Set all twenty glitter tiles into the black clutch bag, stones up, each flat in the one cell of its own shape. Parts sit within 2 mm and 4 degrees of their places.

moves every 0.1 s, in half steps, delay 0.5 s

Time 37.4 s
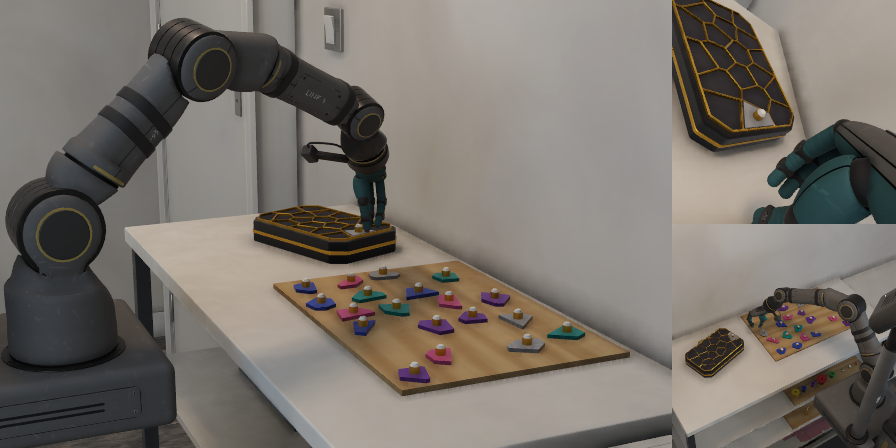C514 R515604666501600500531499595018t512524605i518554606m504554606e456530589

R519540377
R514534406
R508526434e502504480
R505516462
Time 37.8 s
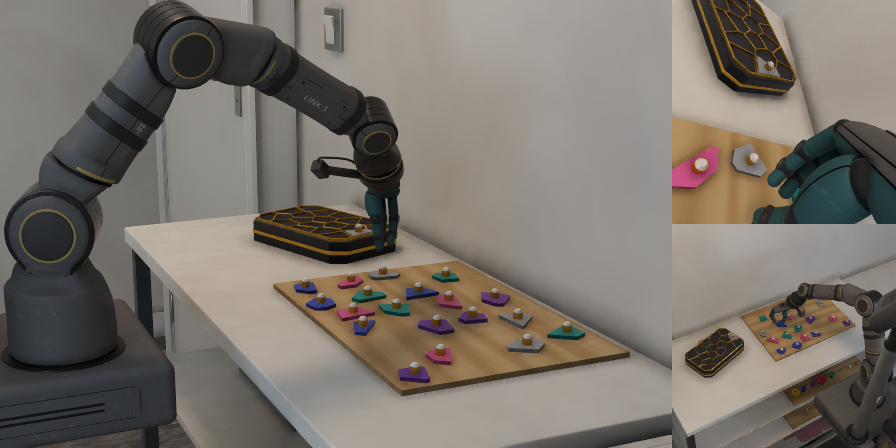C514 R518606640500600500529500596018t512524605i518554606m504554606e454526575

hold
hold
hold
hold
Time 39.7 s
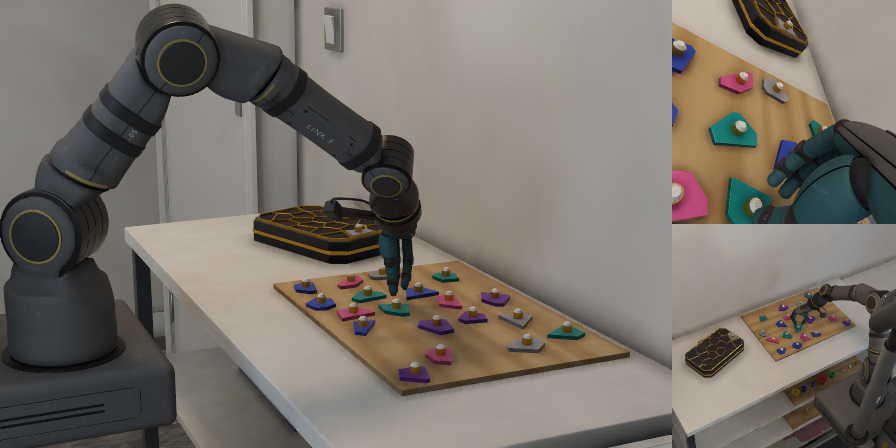C514 R521615621500600500528500596018t512524605i518554606m504554606e456528567

R500504500
hold
hold
Rt500508500i500494500m500495500
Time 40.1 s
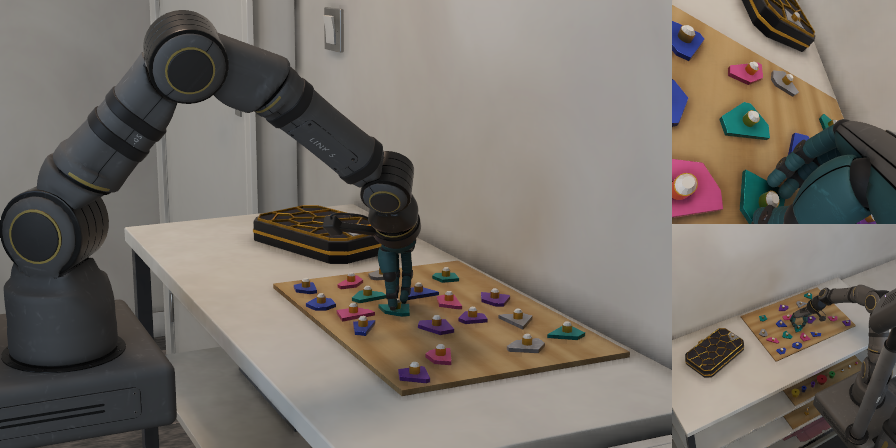C514 R521620621500600500528500596018t512524605i518554606m504554606e458529567

hold
Ri500493500m500494500
R500502500t500508499i500493499m500494499
Ri500497499m500499499
Rt501508497i500495498m500498498
Rt501510496i499494497
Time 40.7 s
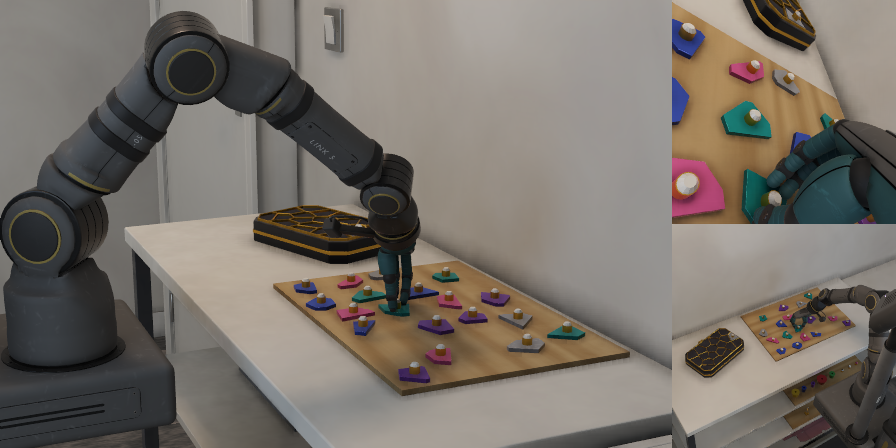C514 R521620621500600500528500596011t512527605i518551606m504551606e458529567

Rm500497499
R500496500t501509497
R500488500
R499472508500498500500t501508498i500495499
R495456522500496500500t501507498i500496499m500498499
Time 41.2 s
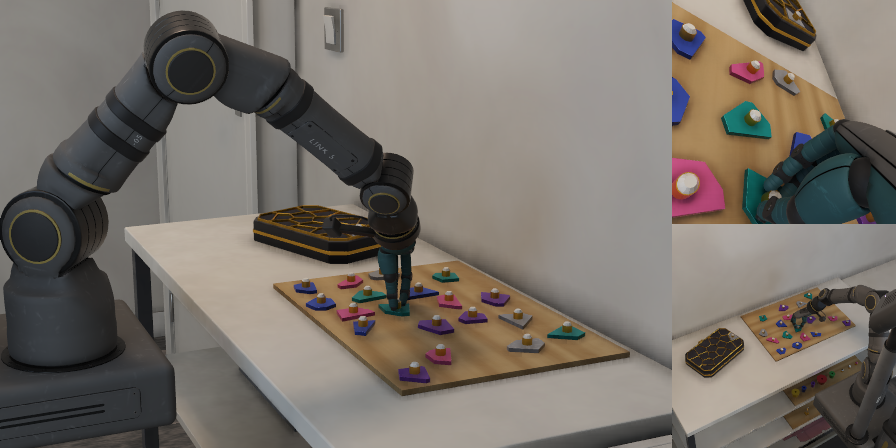C514 R521620621500600500528500596007t512530605i518548606m504550605e458529567

R488442548499492498500
R479434576500486500500
R472438605500482500500
R465452626500478500500
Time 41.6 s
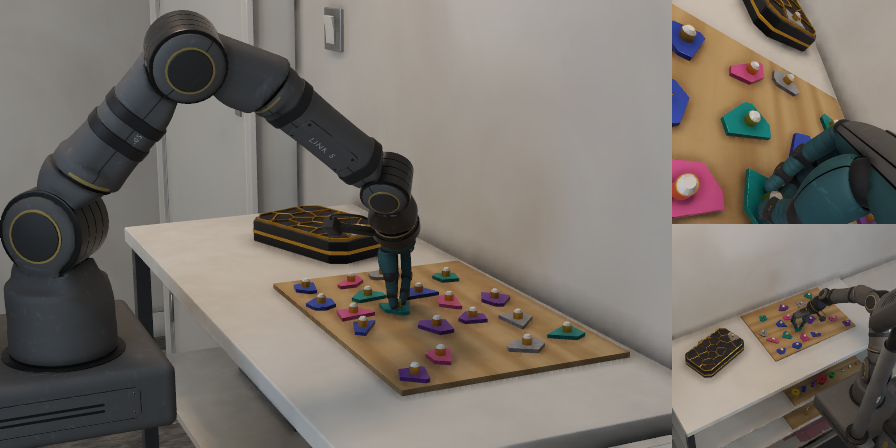C514 R521618621499600500528500596006t512530605i517548605m503549605e457529567

R461468640502476499500
R459484646502474499500
R459494649502474499500
R459498649500474500500
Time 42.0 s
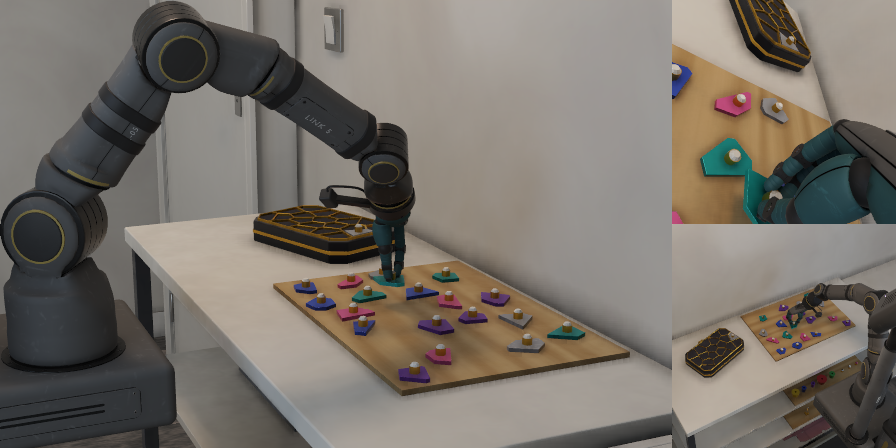C514 R518608632500600500521500598006t512530605i518549606m503550605e454526572

R459500649500474500500i500495498
R459500649501474502500t501508498m500497499
R459500641503476500500i500494498
R464502624502478499500
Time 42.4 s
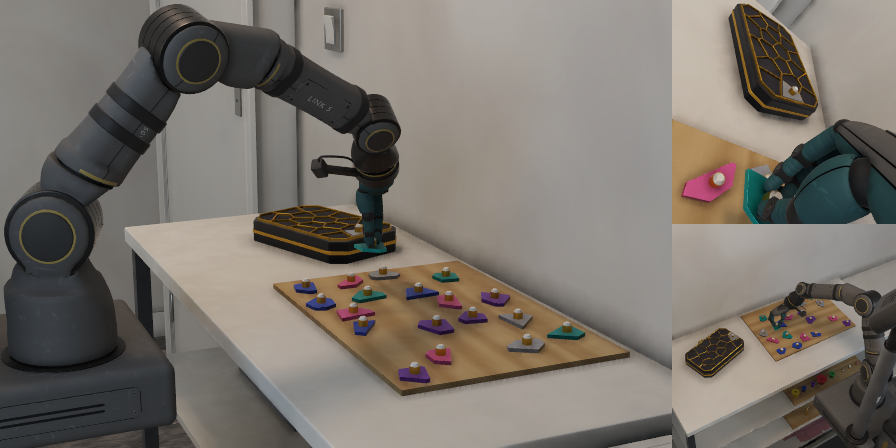C514 R511604655500600500507500600006t512530605i518549606m503550605e457529581

R471508598502482499500t501509497
R480512570502488499500
R488514543t501508498i499495499
R496508521502496499500t500506498i499496499
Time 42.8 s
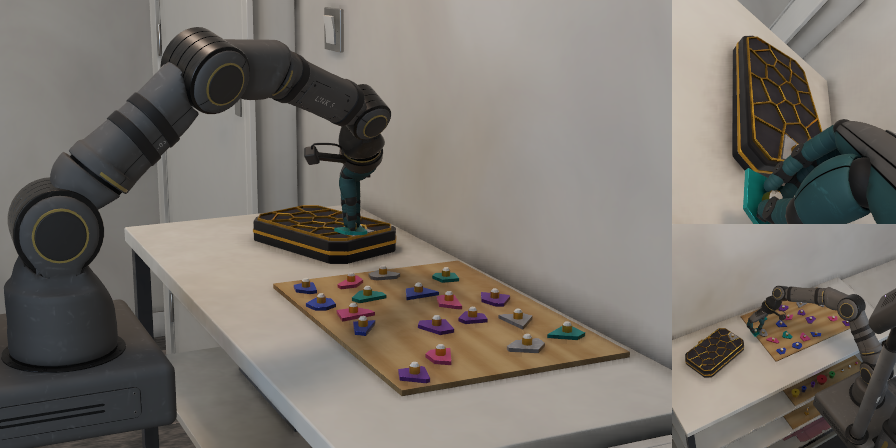C514 R505604680499600499492501600006t512530605i518548605m503549605e461539596

hold
R501500502m501498499
hold
hold
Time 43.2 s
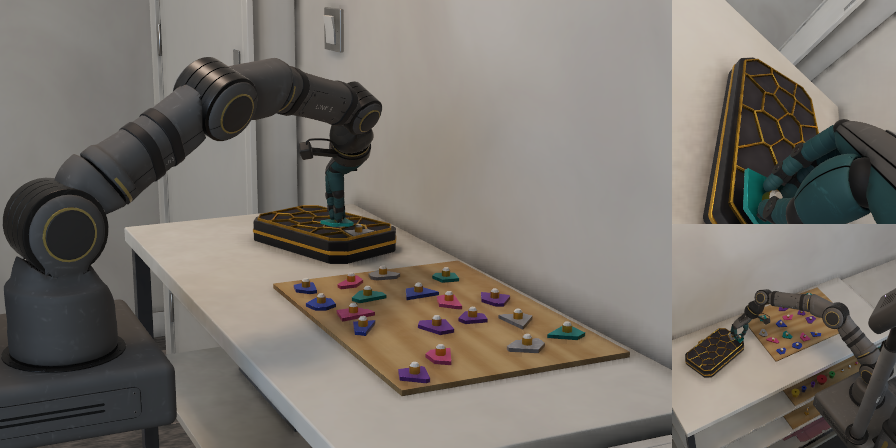C514 R500606694500600500484500599006t512531605i518548606m503549605e462548606

R499508498500506500500
R497516497500510500500
R496520495500510500500
R499520496500508500500
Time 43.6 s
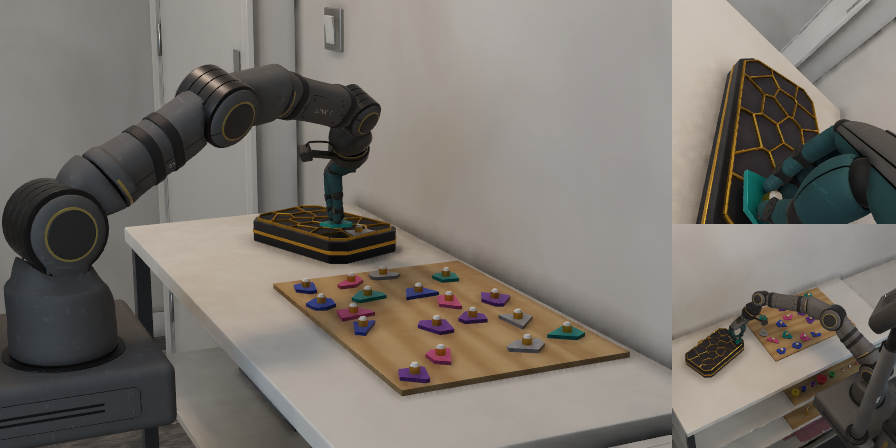C514 R500607695500600500483500599006t512530605i518548606m504549605e462549607

R500518497
R502514499
R499510498
R499508498
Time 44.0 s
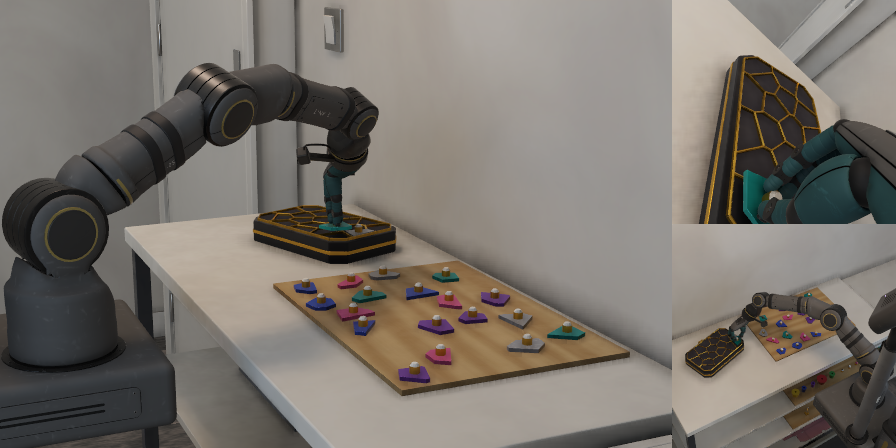C514 R500609695500600500487500599007t512530605i518548606m504549605e462548606

hold
hold
Rt502508498
Rt502507498
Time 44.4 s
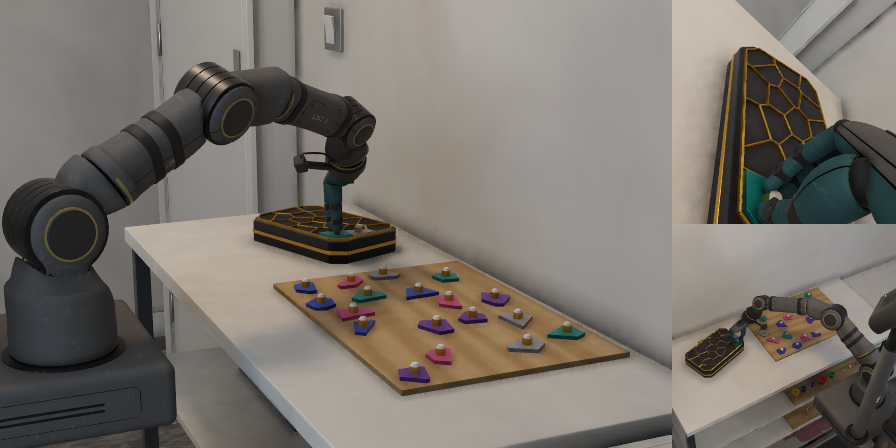C514 R500612695500600500489500599007t512530605i518548606m504549605e462548606

hold
Ri500495498
R502500499t501504499i500498499m500499499
R502498499t499500500i499500500m500499500
Rt500499500i500501500m500501500
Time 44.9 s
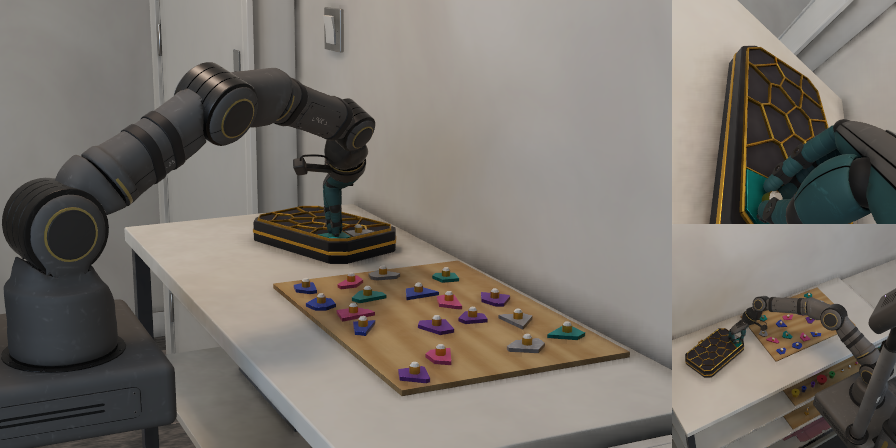C514 R500612695500600500489500599006t512530605i518548606m504550605e462548606

Rt500498500i500502500m500502500
Rt500498500i500502500m500503500
Rt500497500i500503500m500503500
R500490497t500494500i500506500m500504500
R500476497m500502500
R501462489501498502500t501497500i500503500
R503456475501494502500t501500500
R506462447500488500500i500499500
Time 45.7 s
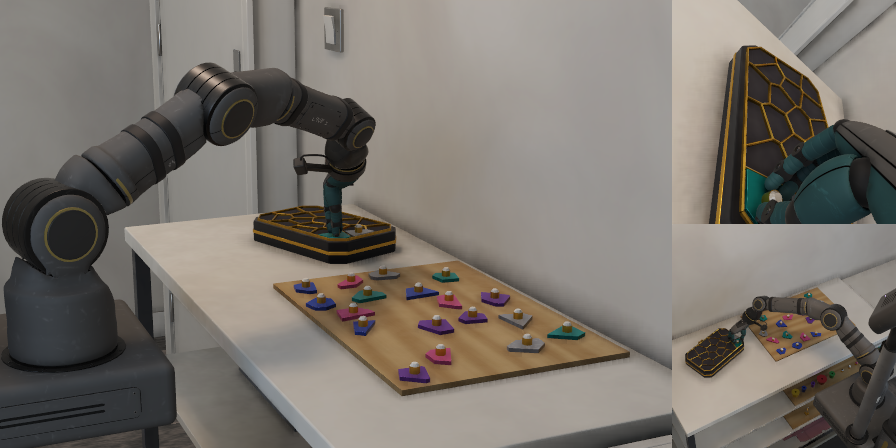C514 R500612695500600500489500599012t512528605i518551606m504553605e462548606

R509474416500482500500
R512486387500476500500
R515494362500470500500
R515498347500466500500
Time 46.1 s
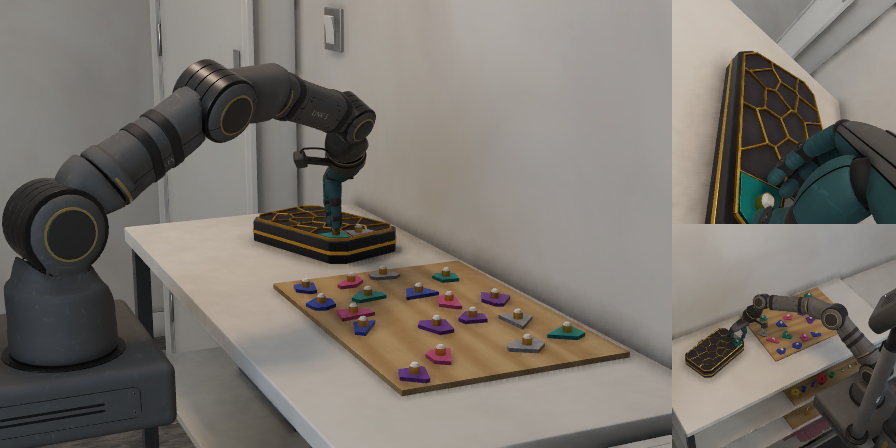C514 R500608693500600500488500599019t512523605i518555606m504555605e461546605

R514498339498464501500
R514500337498462501500
R514500337498462501500
R514500337500462503500
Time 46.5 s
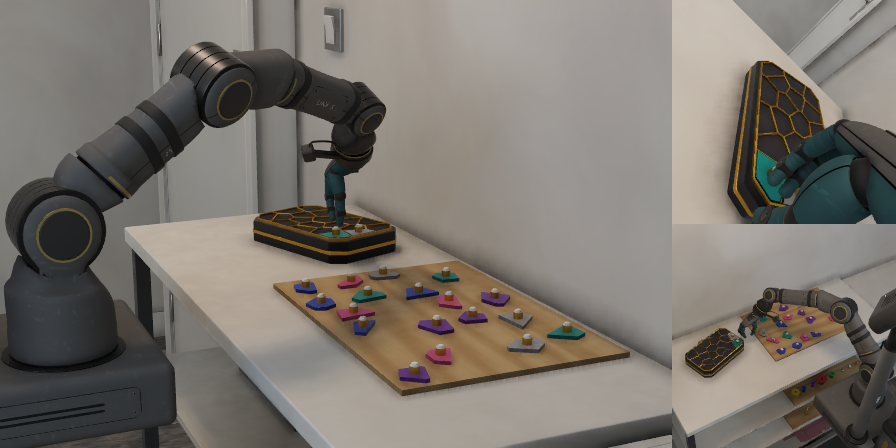C514 R502604677501600500476500597018t513524605i518554606m504555605e463539594

R516500335500462503500
R514508337498464501500
R517524337498464501500
R515536347498466501500
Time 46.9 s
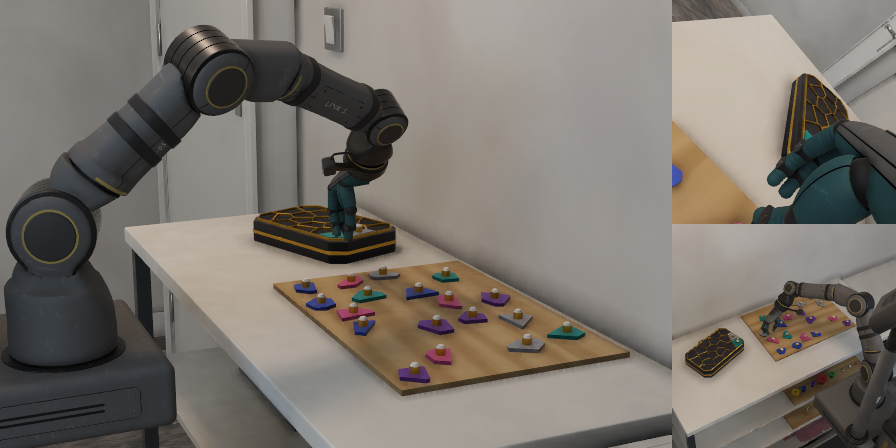C514 R504604651501600500457500590018t513524605i518554606m504555605e463534579

R513542363498468501500
R510538389498474501500
R509532418498480501500
R504522448
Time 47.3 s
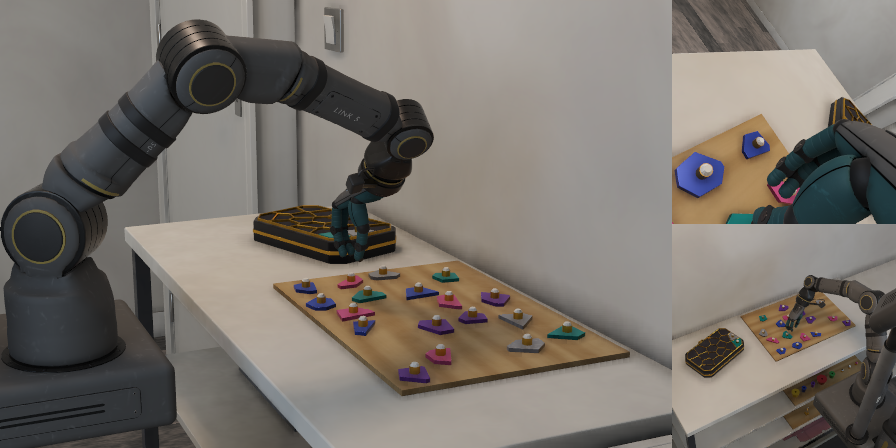C514 R507606625501600501439500579018t513524605i518554606m504555605e462532568

R503512475
hold
hold
hold
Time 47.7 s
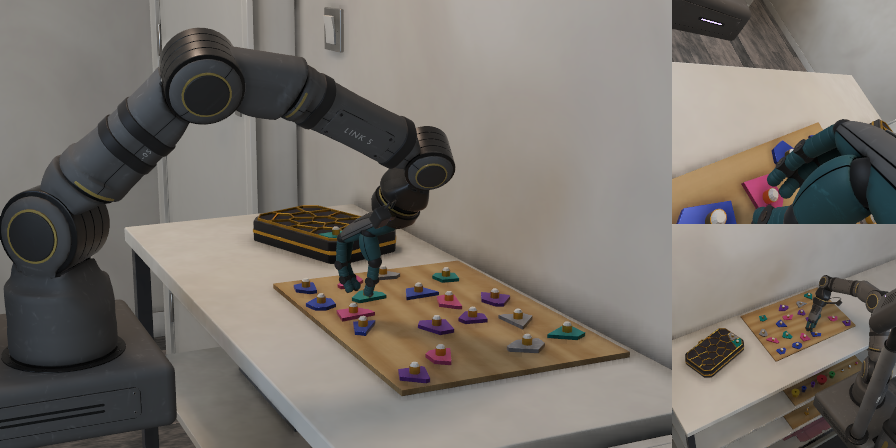C514 R509612605500600500428500569018t513524605i518554606m504555605e463535562

hold
R499512498
R500524497
R500532497
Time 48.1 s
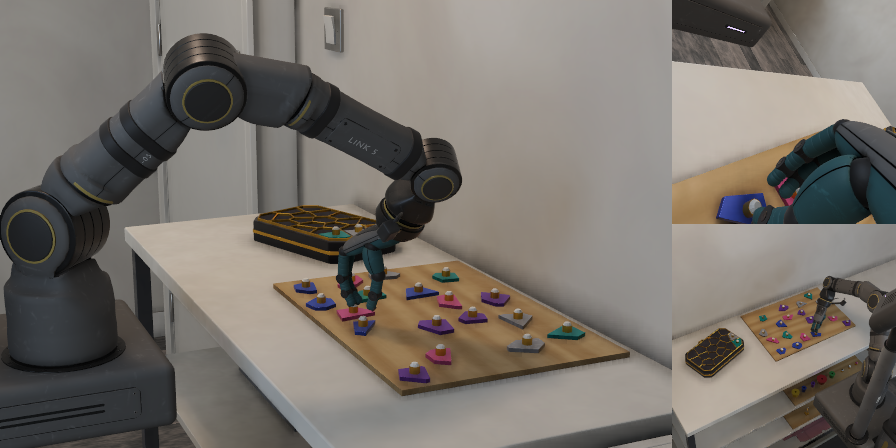C514 R509613602500600500426500567018t513524605i518554606m504555605e464536561

R502530499
R500522500
R500516500
hold
hold
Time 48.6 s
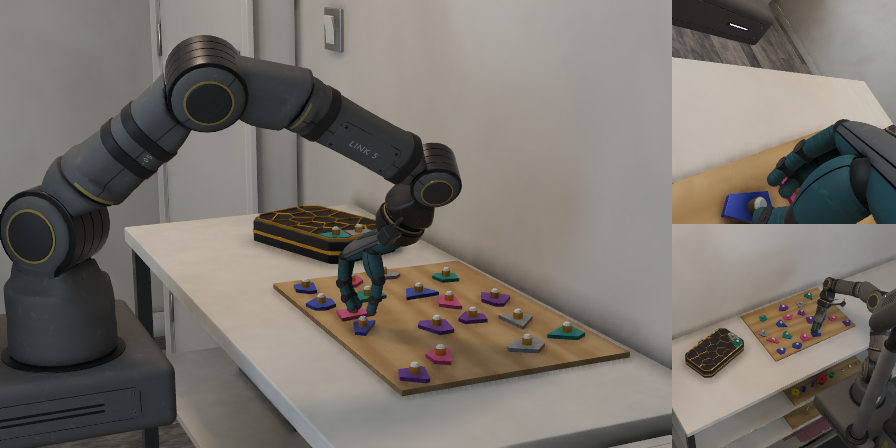C514 R509616602500600500426500567018t513524605i518554606m504555605e465537561

hold
Rt500504500i500496500m500497500
Rt500507500i500494500m500495500
Ri500494500
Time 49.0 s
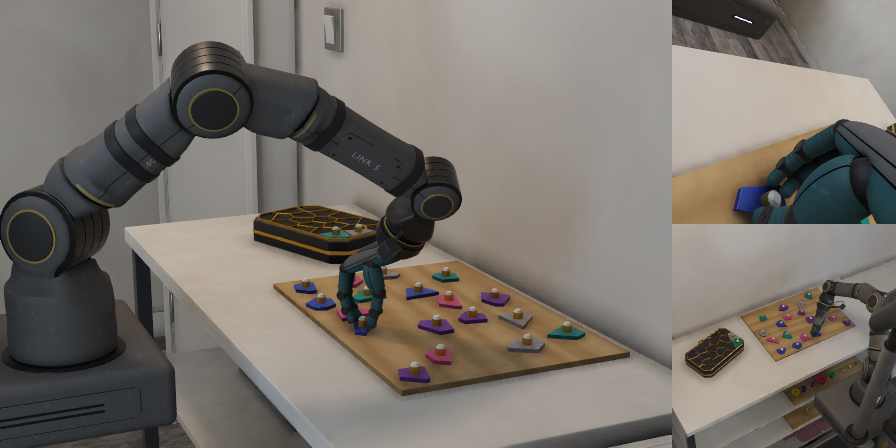C514 R509620602500600500426500567018t513524605i518554606m504555605e466538560

Rt500506499i500493499m500495500
Rt500501499i500498499m500495500
Rt500503499i499497499m500499500
Rt501508498i499495498m500500499
Rt501510498i499495499m500500499
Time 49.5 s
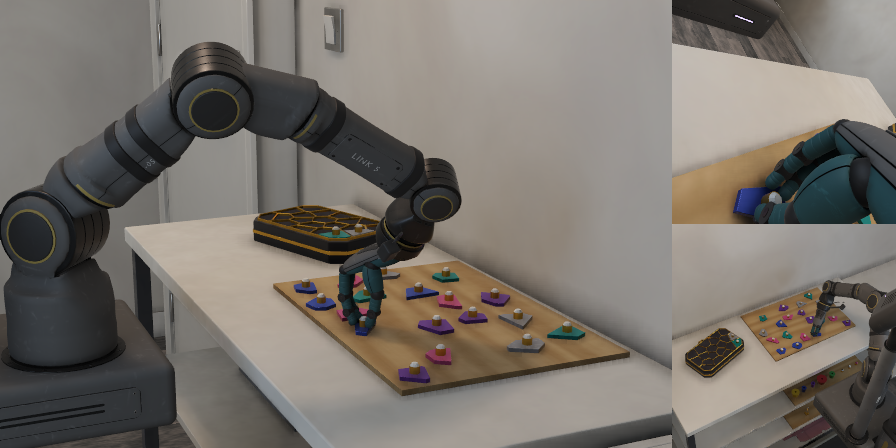C514 R509620602500600500426500567010t513528605i518551606m504550605e466538560

Rt500508498i500496499
R500490500m500498499
R500480503
R497464515500508500500
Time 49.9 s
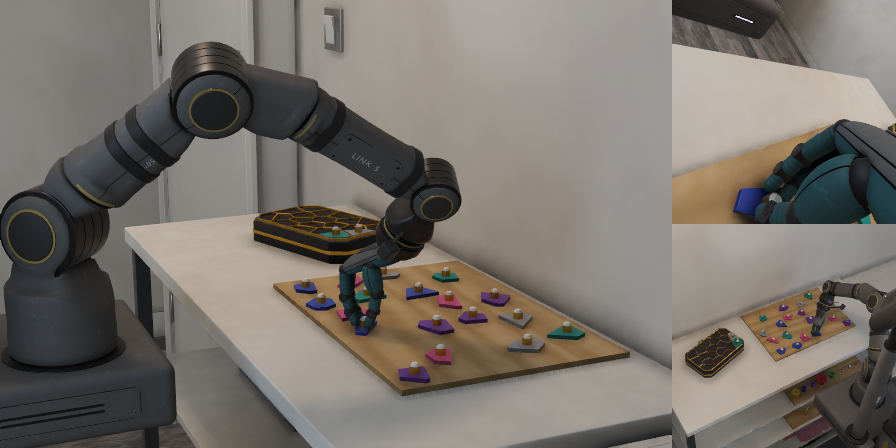C514 R509620602500600500426500567008t513528605i518548605m504549605e466538560

R494450533500518500500
R488438561500534500500m500497499
R481434585500550500500
R477444611500564500500
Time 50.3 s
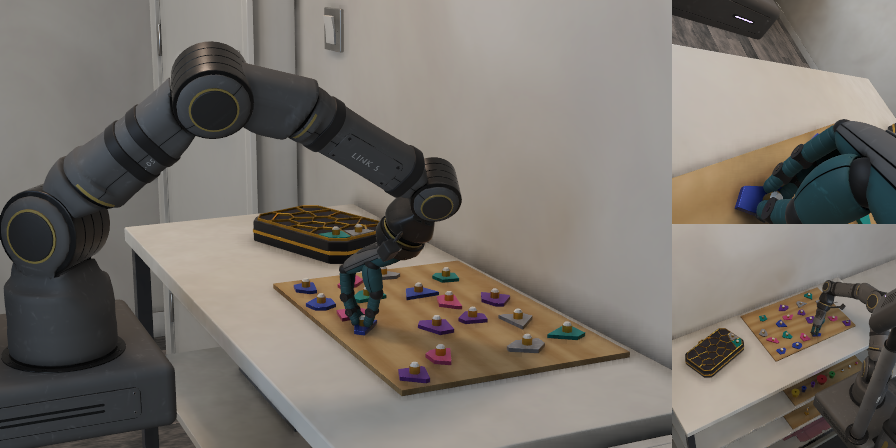C514 R509619602500600500426500567007t513529605i518547605m504550605e466538560

R474458627500574500500t500507498i499496498
R471476636502580499500t500508498i499495498
R471488642503582500500
R469496643503582500500
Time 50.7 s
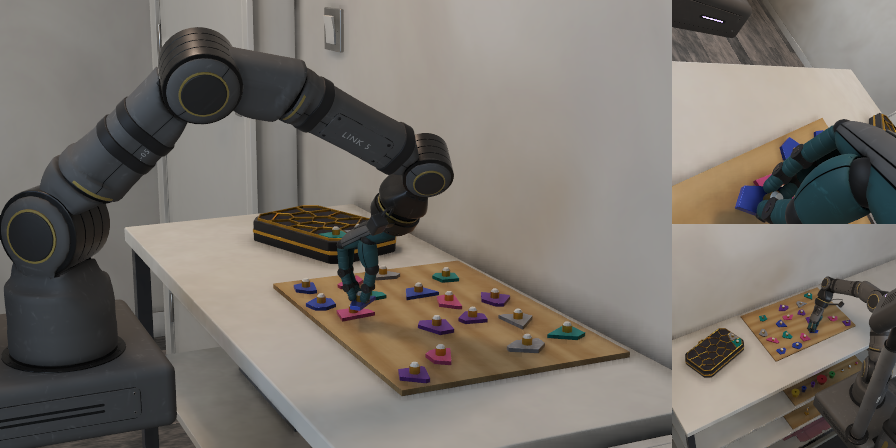C514 R507610610500600500437500578006t513530605i518547605m503550605e460532563

R471500642502582499500
R471500642502584499500
R471500642502584499500
R471498639502580499500
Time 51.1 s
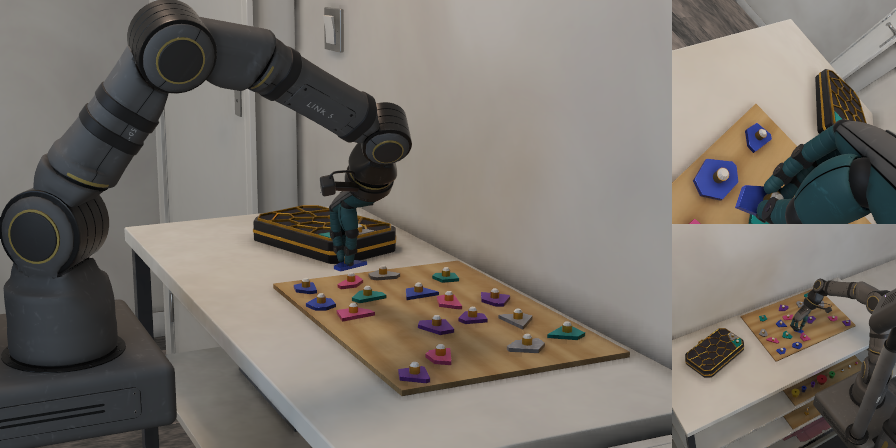C514 R503604631500600499476501597006t512530605i517547605m503549605e452525569

R473498638502578499500
R471496636503576497500e448516614
R471496639503578497500e442530622
R472496641502580496500e439548629
